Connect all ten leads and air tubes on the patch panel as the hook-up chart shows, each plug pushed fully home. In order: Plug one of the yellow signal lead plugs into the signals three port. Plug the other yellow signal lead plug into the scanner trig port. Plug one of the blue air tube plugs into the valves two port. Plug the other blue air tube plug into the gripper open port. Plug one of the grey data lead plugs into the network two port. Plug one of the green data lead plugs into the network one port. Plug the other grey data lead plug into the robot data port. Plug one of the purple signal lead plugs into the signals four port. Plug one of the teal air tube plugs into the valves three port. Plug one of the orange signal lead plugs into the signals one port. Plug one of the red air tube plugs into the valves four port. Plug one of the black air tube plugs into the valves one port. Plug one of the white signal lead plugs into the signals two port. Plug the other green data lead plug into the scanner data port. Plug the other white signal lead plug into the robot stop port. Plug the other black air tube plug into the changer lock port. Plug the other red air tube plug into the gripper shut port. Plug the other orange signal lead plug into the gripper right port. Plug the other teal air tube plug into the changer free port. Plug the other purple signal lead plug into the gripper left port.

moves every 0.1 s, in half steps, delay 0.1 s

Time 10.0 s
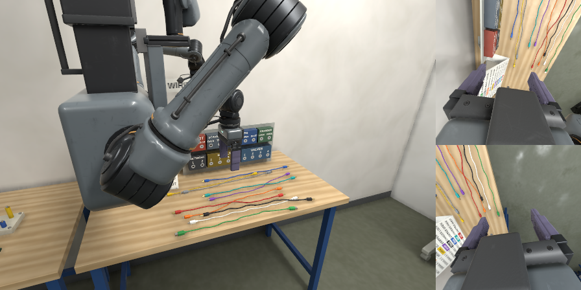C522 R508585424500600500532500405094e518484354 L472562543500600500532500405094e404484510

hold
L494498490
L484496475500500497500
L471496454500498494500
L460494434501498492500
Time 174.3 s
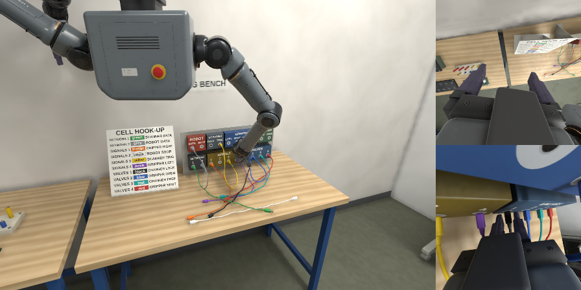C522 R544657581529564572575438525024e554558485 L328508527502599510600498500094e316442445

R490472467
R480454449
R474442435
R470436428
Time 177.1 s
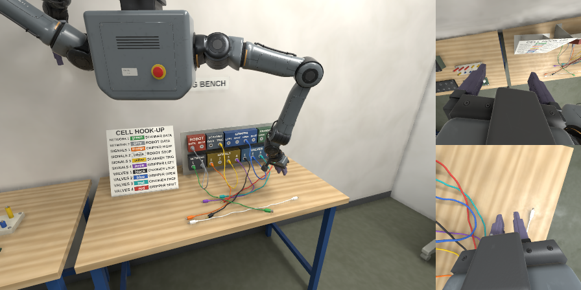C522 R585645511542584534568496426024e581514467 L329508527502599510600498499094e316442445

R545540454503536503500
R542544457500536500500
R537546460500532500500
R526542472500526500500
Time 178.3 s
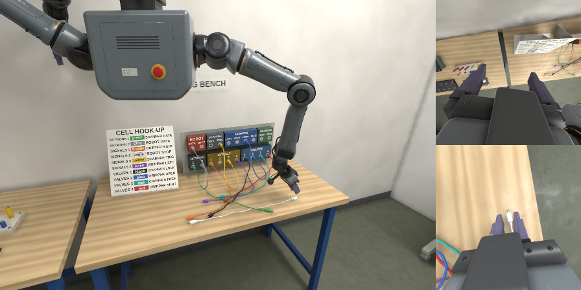C522 R600662497551585517531500405024e576529462 L328508527502599510600498499094e316442445

R496552501500496503500e477550501
R494552500e473552499
R499540498
R501524502
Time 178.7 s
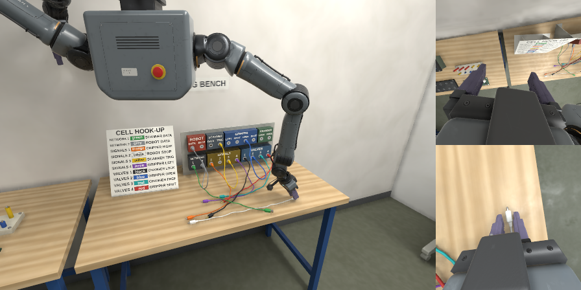C522 R599672497549585517533500406024e572537462 L328508527502599510600498500094e316442445

R500512500
R502504499
hold
R500502500500500500476
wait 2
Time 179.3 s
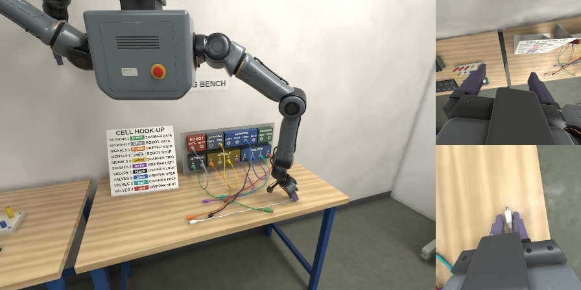C522 R599674497549585517533500406024e569540462 L328508527502599510600498499094e315442445

hold
hold
hold
hold
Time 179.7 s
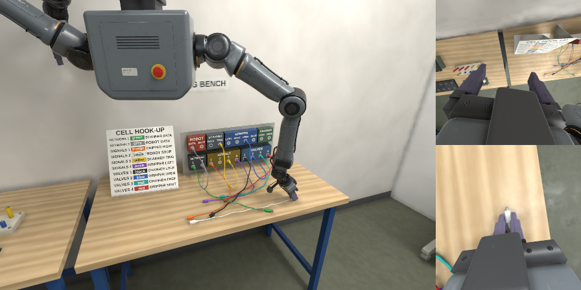C522 R599674497549585517533500406013e569540462 L329508527502599510600498499094e315442445

hold
R493480501500492500500
R481458503500484500500
R464446507500476500500
R438446513500468500500
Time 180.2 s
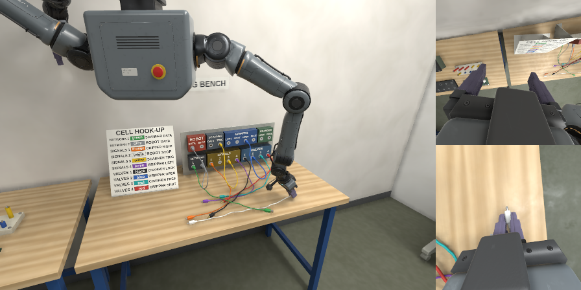C522 R596668497548585521541500409013e572536461 L329508527502599510600498499094e316442445

R419448516500462500500
R414452516500462500500
R412454517502462499500
R411456515503462500500
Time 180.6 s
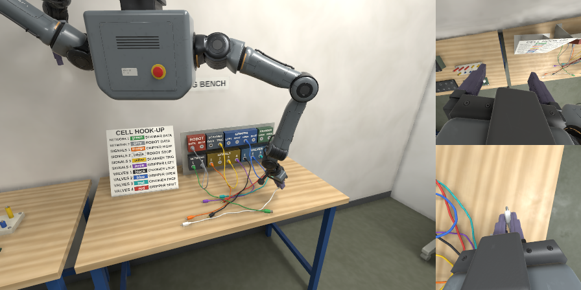C522 R579656501540585533564500423013e577526462 L329508527502599510600498499094e316442445

R409456517501462502500
R409456520500462500500
R407458521500462500500
R406462519500462500500
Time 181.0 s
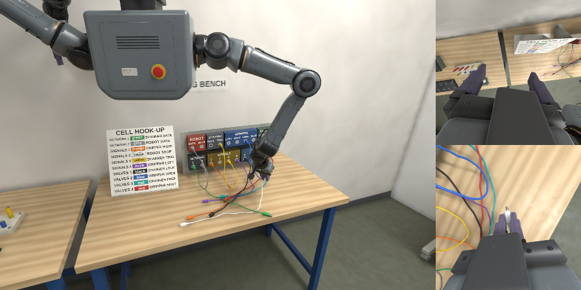C522 R559646504529585543583500445013e578522462 L328508527502599510600498499094e316442445

R405462521500462500500
R406460522501462502500
R412456520500462500500
R421452518499462496500
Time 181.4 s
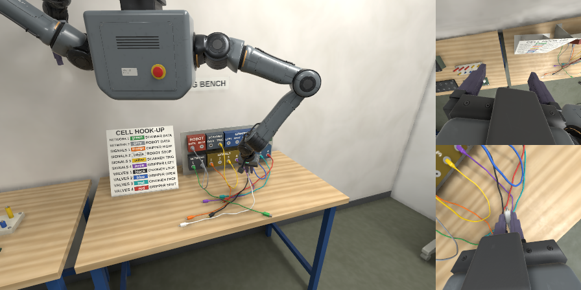C522 R538637508515585550596500472013e578522462 L328508527502599510600498499094e316442445

R427452520499466490500
R434456522498468486500
R437466525499470480500e482546494
R439478533499472474500e466576487
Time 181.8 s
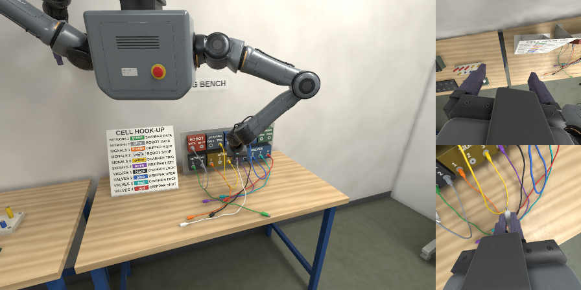C522 R522627513509585552600491498013e578523462 L328508527502599510600498499094e316442445

R435496547502474472500e442606481
R434512558504476471500
R435528568504480473500
R440540575505482475500
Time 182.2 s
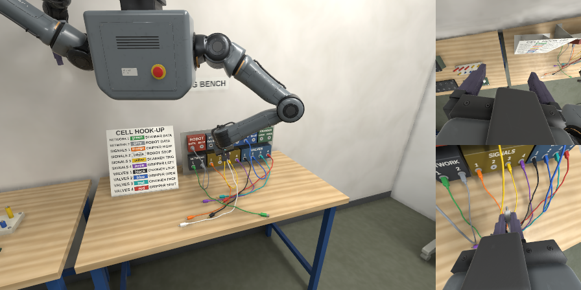C522 R507627524516582556594470516013e566544459 L328508527502599510600498499094e316442445

R450550580505480478500
R462556579503480482500
R492562580504486483500
R515566579506492482500
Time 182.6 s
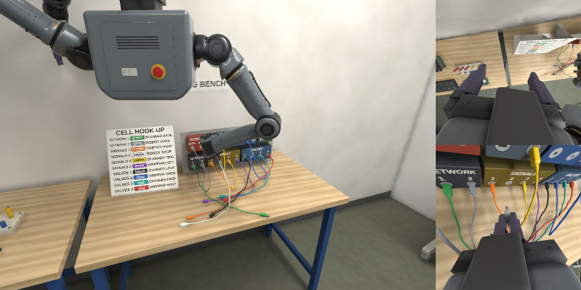C522 R498639541521576561585455527013e549563464 L328508527502599510600498499094e316442445

R526566577506496482500e467526544
R528562570506498482500e462524545
R524548556505500485500
R515534537504500489500
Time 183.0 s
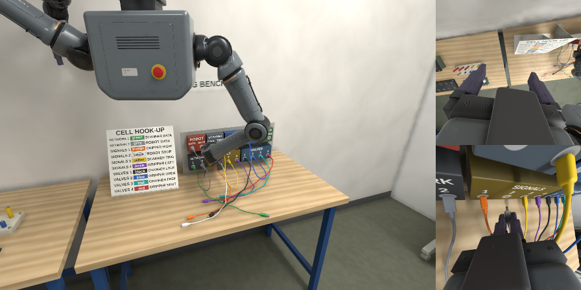C522 R503653558530569565577442526013e540569474 L328508527502599510600498500094e316442445

R510518521
R505506509500500497500
hold
hold
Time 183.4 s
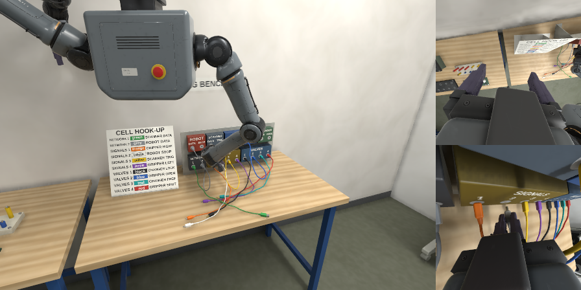C522 R505657562533567566575438526013e535571477 L329508527502599510600498499094e316442445

R500500500
hold
hold
R497500505
R495500512
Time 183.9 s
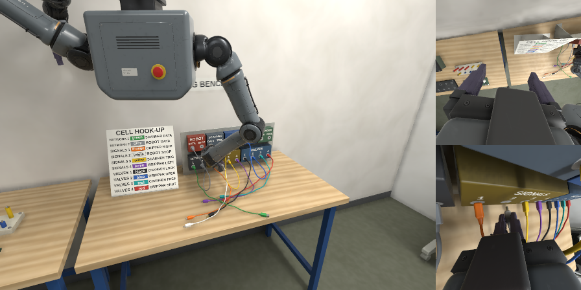C522 R505657562533567566574438526013e535572477 L328508527502599510600498499094e316442445

R495500515
R495500515
R495500515
R493500519
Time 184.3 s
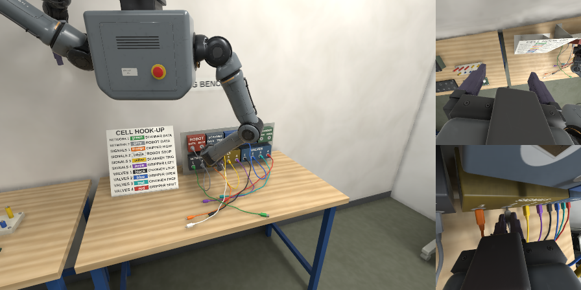C522 R504657565533567566574438525013e534572479 L329508527502599510600498499094e316442445

R491500523
R489500528498500501500
R489500525498502501500
R491500518497502500500
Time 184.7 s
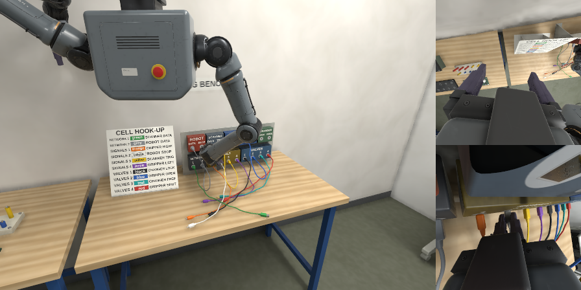C522 R503657567535568564575438525013e532573480 L329508527502599510600498499094e316442445

hold
R493500516
R497502505503496503500
R500502497505494503500
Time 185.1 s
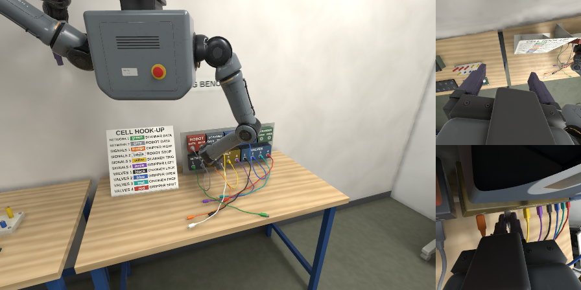C522 R503657567536569563574438525013e531573481 L329508527502599510600498499094e316442445

R500502494
hold
hold
R499500496500500500511
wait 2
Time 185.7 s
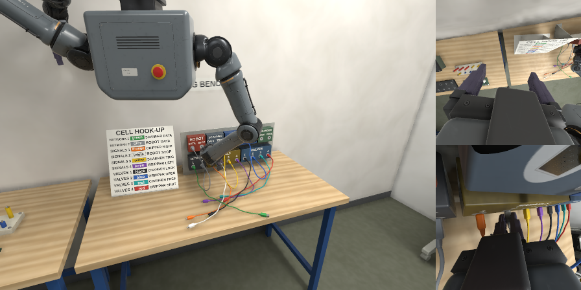C522 R503657567533567566575438525013e533573479 L328508527502599510600498500094e316442445

hold
hold
R500500497
R496492493500500503500
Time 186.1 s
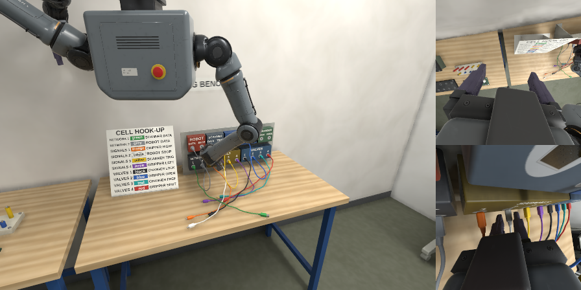C522 R503657566533567566575438525024e533573479 L328508527502599510600498499094e316442445

R489478478498500507500
R481460459495500510500
R473442444495500512500e540480474
R468434435496500517500
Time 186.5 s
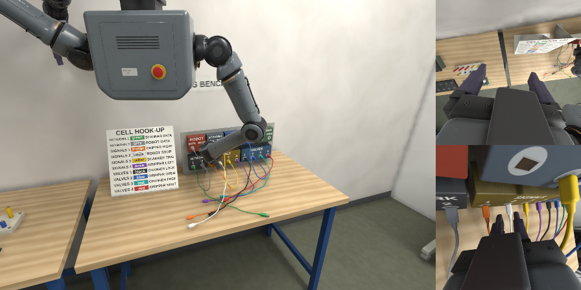C522 R500650559529571564578444527024e537571476 L328508527502599510600498499094e316442445

R465430430494500518500
R477430433494506518500
R498430439496514517500
R527436448496522517500
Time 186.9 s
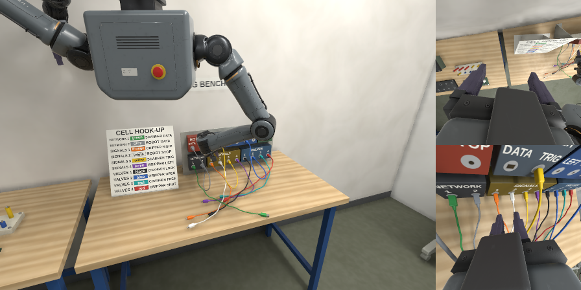C522 R494634544521577561586456526024e545566469 L328508527502599510600498499094e316442445

R552448456495526522500e561450479
R565464463497528524500e586424484
R570476465498528525500e591404483
R557488462499526527500
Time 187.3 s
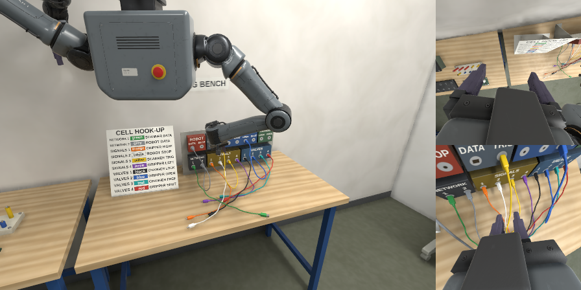C522 R505624535518582554596472509024e558555464 L329508527502599510600498499094e316442445

R549502456499526527500
R541516449501528526503
R534528445502528524500
R533536440503530519504
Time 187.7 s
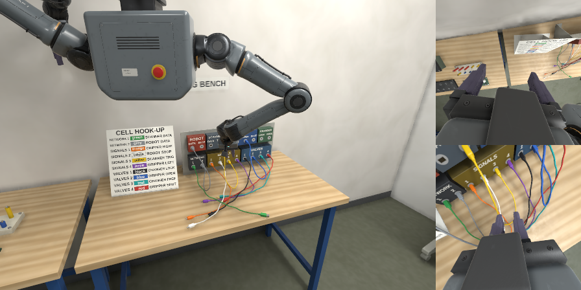C522 R516625525513585551599492489024e573535461 L329508527502599510600498499094e316443445

R537542432503534513500
R536542428504536507506
R541538428501536502500
R544534428500536500500
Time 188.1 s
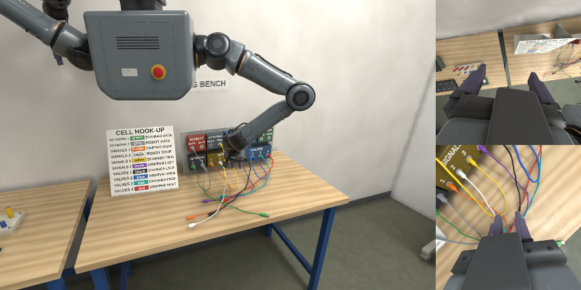C522 R524634510519585549593501463030e573533455 L328508527502599510600498499094e316443445

R545532430500536497500
R545532430500538497504
R543532430500538500500
R543534430500536500500
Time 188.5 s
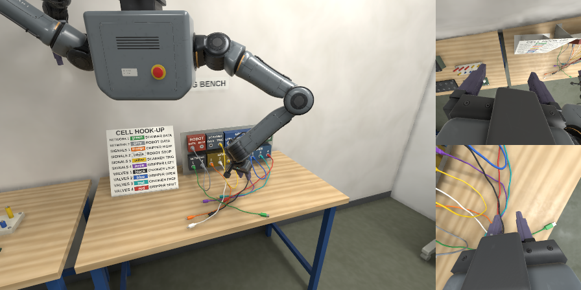C522 R534642494532585542579500439034e569535448 L328508527502599510600498499094e316443445

R543536430499536498500e486510480
R543538430499538498500e486508480
R541538431500538500500e487506482
R538538431500536500500
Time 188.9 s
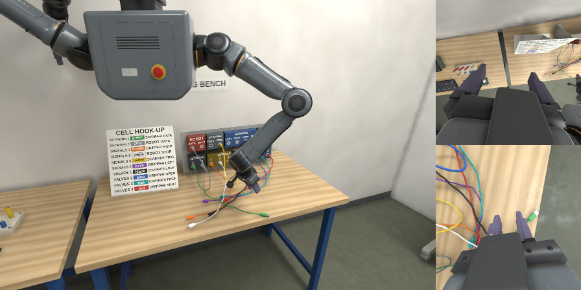C522 R544650478543585531558500419034e566537443 L328508527502599510600498499094e316442445

R538540436500536500500
R530542449500530500500
R518540469500522500500
R508530485498514501500
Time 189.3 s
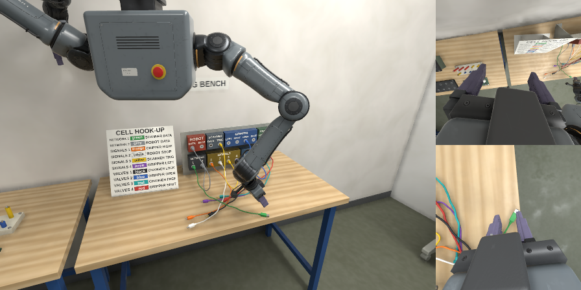C522 R552659466549585520537501407034e563539439 L329508527502599510600498499094e316442445

R503514495
R502504499499502498500
hold
hold
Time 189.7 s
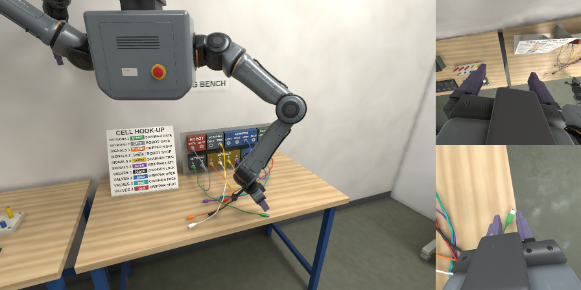C522 R552662465550585517532500405034e561541438 L328508527502599510600498499094e316442445

hold
R502526499
R502550499
R497550500
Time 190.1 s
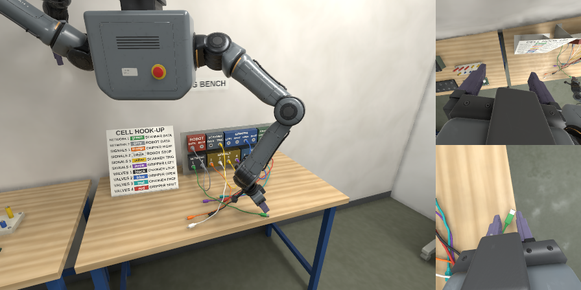C522 R553666464551585517532500405034e560542437 L329508527502599510600498499094e316442445

R498538501
R500526500e491514508
R500512500e498506507
hold
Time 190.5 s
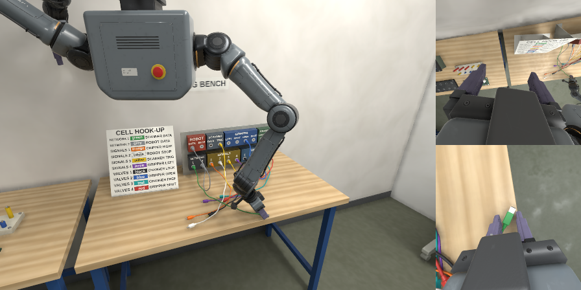C522 R552674465550585517532500405034e555548438 L328508527502599510600498500094e316442445

R499502498
hold
R500502500501498502466
hold
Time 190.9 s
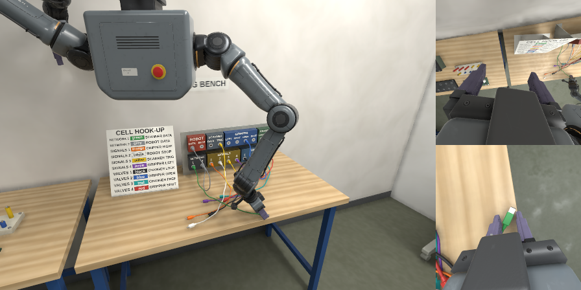C522 R553674465550585517532500405033e554548438 L328508527502599510600498499094e316442445

R500502500498500501500
hold
hold
hold
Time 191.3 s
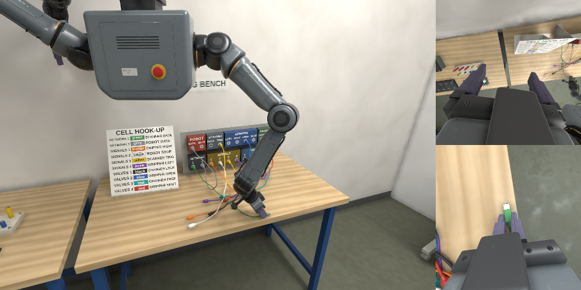C522 R553674465550585517533500405015e555548438 L329508527502599510600498499094e316442445

hold
hold
hold
hold
